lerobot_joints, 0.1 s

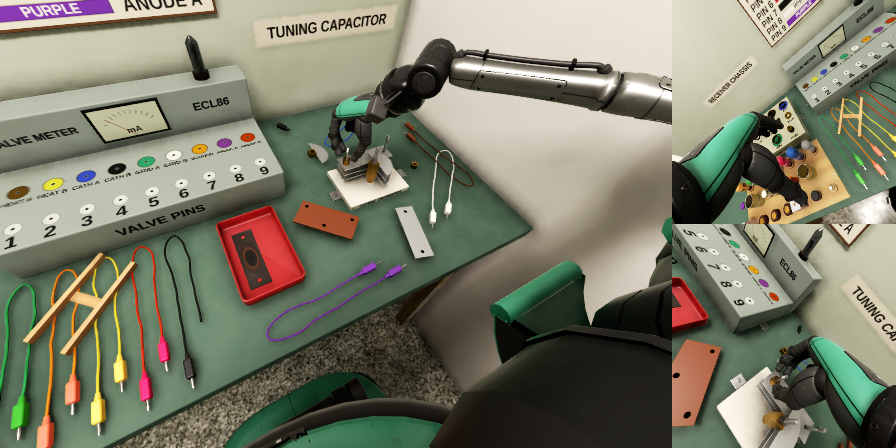R joints 103 80 -104 114 79 -44 14, 506 -286 887, 0 2 -100, 91 41 0, 18, tips 15 30 124, 24 63 126, 6 64 126, -10 39 63, -22 40 56. L joints 85 127 -52 140 105 -65 20, 320 378 1071, 0 0 -100, -100 0 0, 96, tips 15 12 123, 21 -106 124, 4 -106 125, -13 -107 122, -28 -104 102. Torso joints 222. Base. Head -28 47. Camera 134 -37 1261, 49 -32 -81, -46 -89 7
{"right_j1.pos": 102.5, "right_j2.pos": 79.8, "right_j3.pos": -103.6, "right_j4.pos": 113.9, "right_j5.pos": 79.0, "right_j6.pos": -44.0, "right_j7.pos": 13.9, "right_grip.pos": 19, "right_thumb_x.pos": 14.8, "right_thumb_y.pos": 30.2, "right_thumb_z.pos": 124.2, "right_index_x.pos": 23.6, "right_index_y.pos": 63.2, "right_index_z.pos": 125.7, "right_middle_x.pos": 6.5, "right_middle_y.pos": 63.8, "right_middle_z.pos": 125.5, "right_ring_x.pos": -10.1, "right_ring_y.pos": 39.4, "right_ring_z.pos": 62.9, "right_little_x.pos": -22.0, "right_little_y.pos": 40.5, "right_little_z.pos": 56.4, "left_j1.pos": 85.1, "left_j2.pos": 127.5, "left_j3.pos": -51.6, "left_j4.pos": 140.2, "left_j5.pos": 104.9, "left_j6.pos": -65.4, "left_j7.pos": 19.7, "left_grip.pos": 100, "left_thumb_x.pos": 15.1, "left_thumb_y.pos": 12.0, "left_thumb_z.pos": 123.1, "left_index_x.pos": 21.1, "left_index_y.pos": -105.7, "left_index_z.pos": 124.2, "left_middle_x.pos": 4.0, "left_middle_y.pos": -106.2, "left_middle_z.pos": 125.3, "left_ring_x.pos": -12.5, "left_ring_y.pos": -106.9, "left_ring_z.pos": 121.5, "left_little_x.pos": -28.1, "left_little_y.pos": -104.4, "left_little_z.pos": 102.2, "t1.pos": 221.6, "forward.pos": 0.0, "left.pos": 0.0, "turn_left.pos": 0.0, "pan.pos": -27.6, "tilt.pos": 47.0}

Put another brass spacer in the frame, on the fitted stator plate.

{"right_j1.pos": 104.7, "right_j2.pos": 80.2, "right_j3.pos": -100.7, "right_j4.pos": 113.9, "right_j5.pos": 82.2, "right_j6.pos": -48.5, "right_j7.pos": 12.8, "right_grip.pos": 19, "right_thumb_x.pos": 15.0, "right_thumb_y.pos": 30.5, "right_thumb_z.pos": 124.3, "right_index_x.pos": 23.6, "right_index_y.pos": 63.2, "right_index_z.pos": 125.7, "right_middle_x.pos": 6.5, "right_middle_y.pos": 63.8, "right_middle_z.pos": 125.5, "right_ring_x.pos": -10.1, "right_ring_y.pos": 39.1, "right_ring_z.pos": 64.3, "right_little_x.pos": -22.1, "right_little_y.pos": 40.5, "right_little_z.pos": 58.4, "left_j1.pos": 85.0, "left_j2.pos": 127.4, "left_j3.pos": -51.6, "left_j4.pos": 140.2, "left_j5.pos": 104.9, "left_j6.pos": -65.4, "left_j7.pos": 19.7, "left_grip.pos": 100, "left_thumb_x.pos": 15.1, "left_thumb_y.pos": 12.0, "left_thumb_z.pos": 123.1, "left_index_x.pos": 21.1, "left_index_y.pos": -105.7, "left_index_z.pos": 124.2, "left_middle_x.pos": 4.0, "left_middle_y.pos": -106.2, "left_middle_z.pos": 125.3, "left_ring_x.pos": -12.5, "left_ring_y.pos": -106.9, "left_ring_z.pos": 121.5, "left_little_x.pos": -28.1, "left_little_y.pos": -104.4, "left_little_z.pos": 102.2, "t1.pos": 221.6, "forward.pos": -0.1, "left.pos": 0.0, "turn_left.pos": 0.0, "pan.pos": -27.6, "tilt.pos": 47.0}
